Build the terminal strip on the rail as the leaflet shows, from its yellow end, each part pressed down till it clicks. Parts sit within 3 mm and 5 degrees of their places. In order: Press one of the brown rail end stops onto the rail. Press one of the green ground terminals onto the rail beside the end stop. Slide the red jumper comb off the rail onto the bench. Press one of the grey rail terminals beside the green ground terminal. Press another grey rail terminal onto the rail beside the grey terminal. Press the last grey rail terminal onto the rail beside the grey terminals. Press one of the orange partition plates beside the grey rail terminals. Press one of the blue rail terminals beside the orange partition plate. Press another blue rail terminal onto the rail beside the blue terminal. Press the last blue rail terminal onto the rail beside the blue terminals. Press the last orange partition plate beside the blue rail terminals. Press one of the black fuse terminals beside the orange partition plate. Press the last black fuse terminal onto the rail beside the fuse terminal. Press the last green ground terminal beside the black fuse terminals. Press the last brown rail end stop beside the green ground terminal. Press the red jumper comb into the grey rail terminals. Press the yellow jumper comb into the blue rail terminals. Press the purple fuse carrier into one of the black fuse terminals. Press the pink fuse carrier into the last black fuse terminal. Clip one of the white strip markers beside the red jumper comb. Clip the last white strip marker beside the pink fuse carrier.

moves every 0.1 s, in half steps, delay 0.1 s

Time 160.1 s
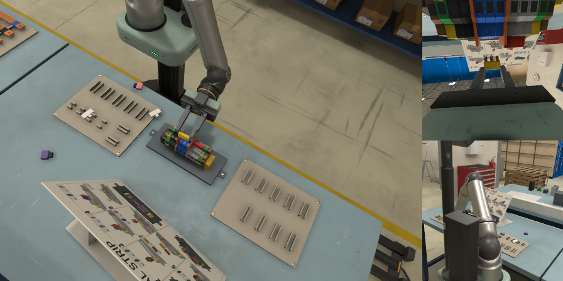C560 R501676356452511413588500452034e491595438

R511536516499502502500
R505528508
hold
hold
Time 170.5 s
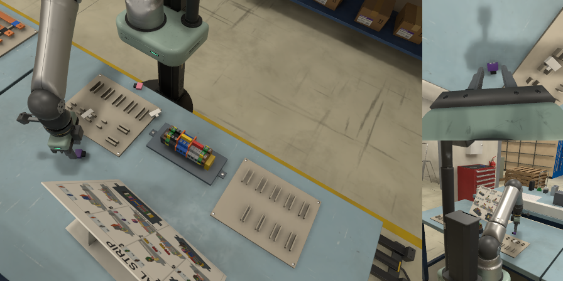C560 R419706353500600500498500600040e432600429

hold
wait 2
R497512501
R496526500
R497530501
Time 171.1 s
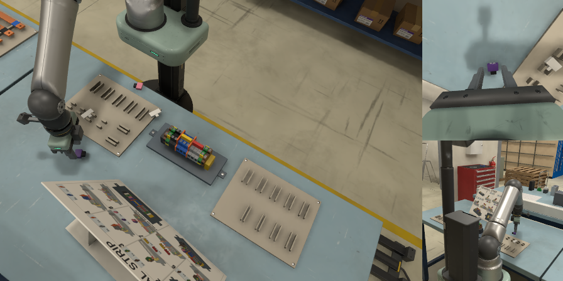C560 R418708353500600500498500600040e432601428

R500524500
R500518500
R500510500
hold
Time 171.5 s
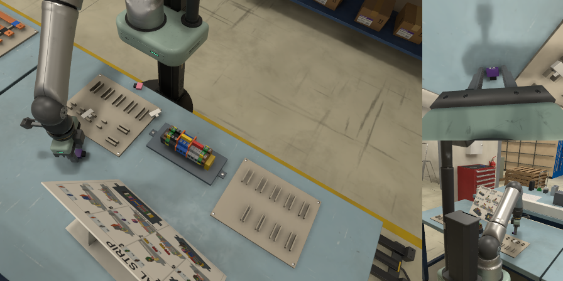C560 R418713353500600500498500600040e431603427

R500500500
R501500498500500500460
hold
R500500500
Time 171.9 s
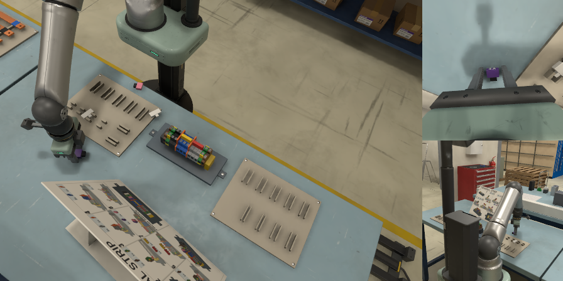C560 R418713353500600500498500600027e431603427

hold
hold
hold
R500480500
R504460500e513478513
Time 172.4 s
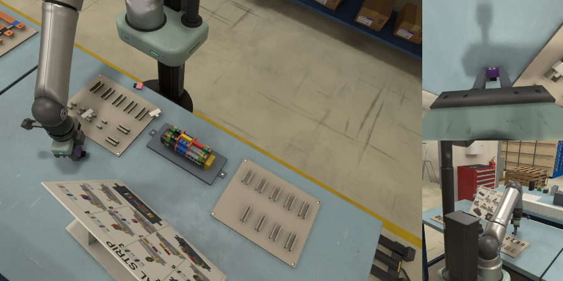C560 R418711353500600500498500600026e431602427

R523454504499494502500
R544460508495486504500
R549466508486476512500
R546474504474464520500
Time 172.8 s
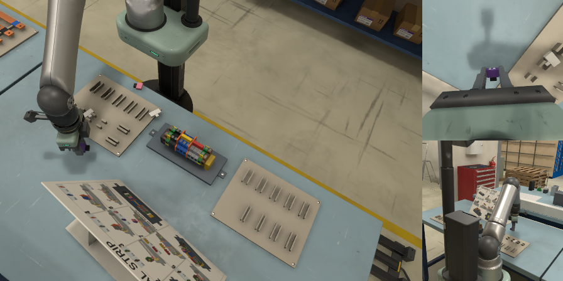C560 R426702354496600494488505599026e438593432

R544478500465454524500
R543478498462450524500
R545478499461448523500
R549478499458448520500
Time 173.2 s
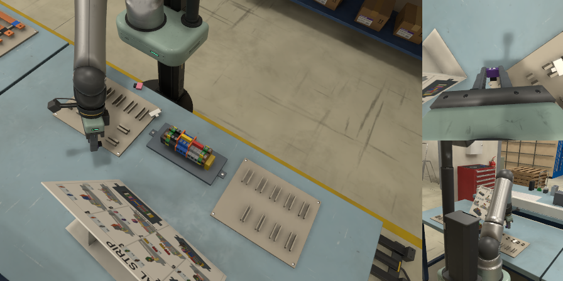C560 R435698354486592463450525583026e448582442

R554478499458448517500
R557478499458446517500
R560476501457446514500e579492516
R561472503455446513500
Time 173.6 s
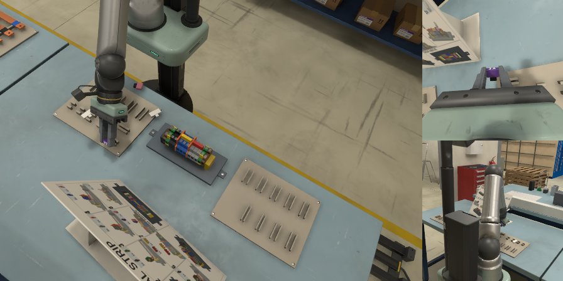C560 R448693354497574433419538545026e464578448

R559472502454448510500
R565476504454448510500
R566476506453446509500
R567476509454446508500
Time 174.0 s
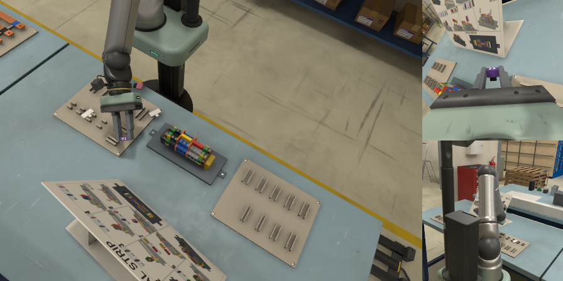C560 R462687355523548415407537496026e470581445

R564476510455448506500
R566478511453448505500
R565480513451446504500
R562482513452446502500
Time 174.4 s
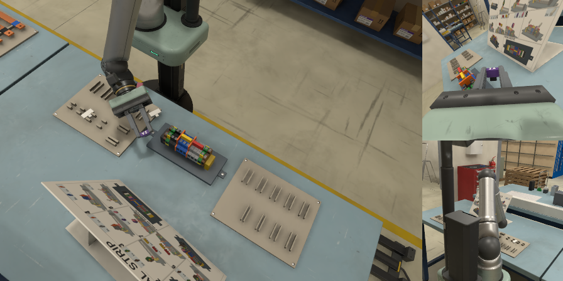C560 R476682358555520419417522449026e469588436

R561484515455446501500
R560488517461450500500
R563494519472458500500
R564504517484468500500
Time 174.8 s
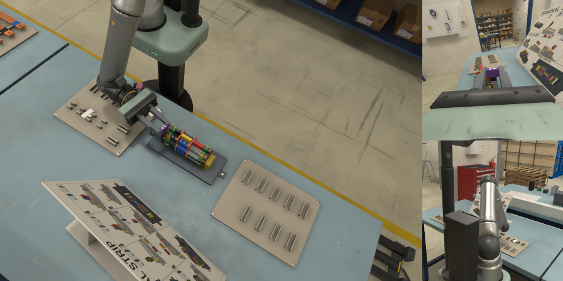C560 R490679362581501441441502419026e469598428

R548518512496482500500
R526532506502492501500
R510522503
hold
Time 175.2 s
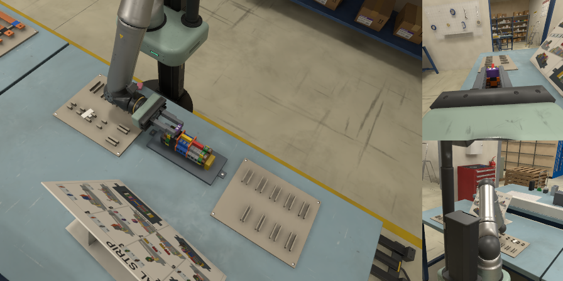C560 R497684363586500448448500414026e472602425

R498500499
hold
hold
hold
R500506500
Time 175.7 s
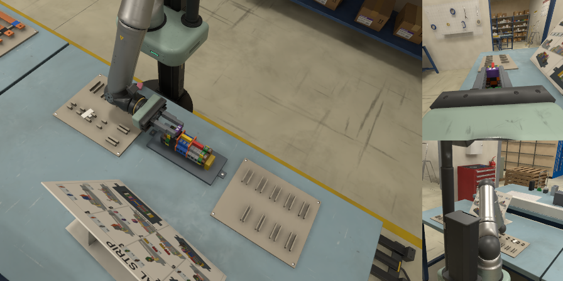C560 R497684363586500448448500414026e471602425

R501514498501500503500
R501518498
R502516501
R500514500
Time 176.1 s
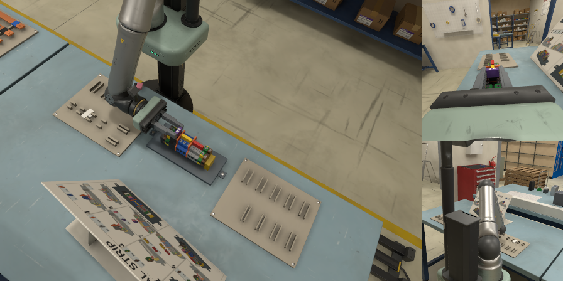C560 R497687363586501448448500414026e472604423

R501512498
R501512498
R501516498
R501520498
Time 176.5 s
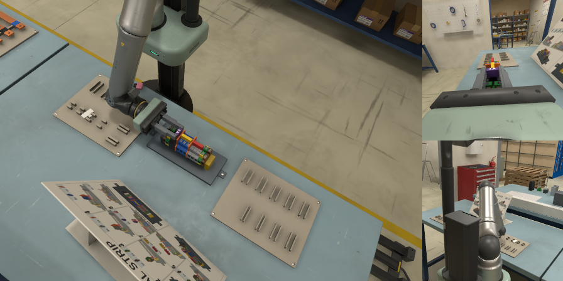C560 R497688363586500448448500414026e472606422

R501522498
hold
hold
R501514498
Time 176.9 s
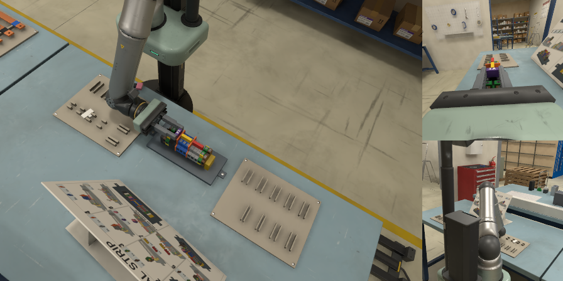C560 R497688363586498449449500414026e471607421

R501506498
R501504498
hold
R501502498
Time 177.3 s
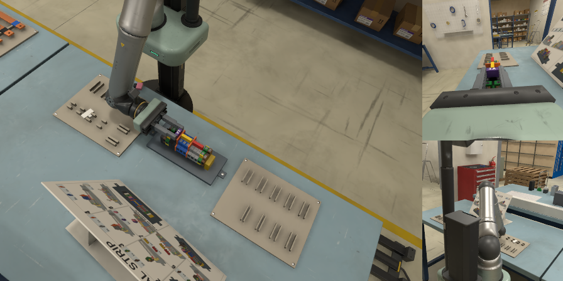C560 R497688363586501448448500414026e472606422

hold
R501502498501500503500
R503504499503500506500
R504504498506500510500
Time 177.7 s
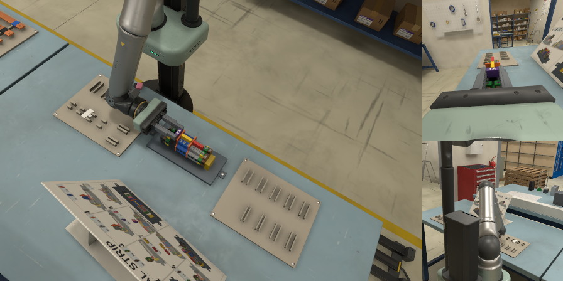C560 R497688363586503449449500414026e472605423

R501502498505500508500
R501502498502500504513
hold
hold
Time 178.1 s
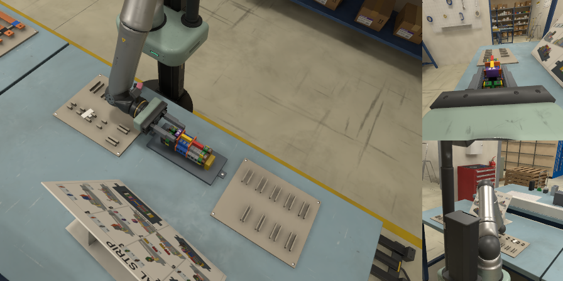C560 R498689363586507449449500414039e473603424

hold
R500498500
R500480500
R500464500
R499466497508506502500
